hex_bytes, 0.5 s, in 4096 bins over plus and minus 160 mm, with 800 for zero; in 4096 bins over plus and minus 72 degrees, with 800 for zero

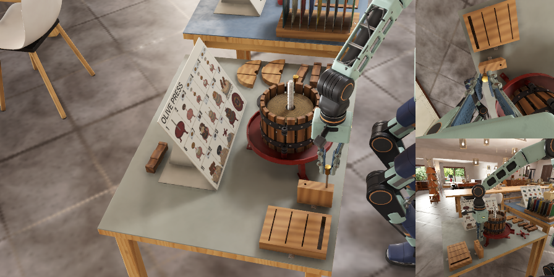R 226 1117 1021, 0 100 0, -96 0 27, 16. Base. Camera 1274, -6 69 72, 100 9 0

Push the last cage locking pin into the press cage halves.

7A38933D9800800800FFC800800800
